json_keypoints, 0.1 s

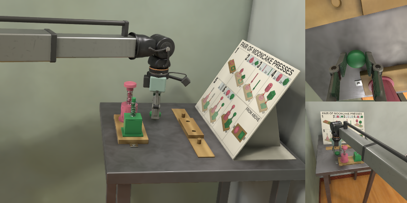R 909 303 23, 0 0 -100, -18 -98 0, 38. Camera 664 -943 512, 17 93 -33, 98 -16 7
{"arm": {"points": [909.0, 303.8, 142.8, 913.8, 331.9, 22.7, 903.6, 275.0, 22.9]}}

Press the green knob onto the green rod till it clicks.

{"arm": {"points": [909.0, 303.8, 143.6, 912.9, 326.9, 23.6, 904.4, 280.1, 23.7]}}
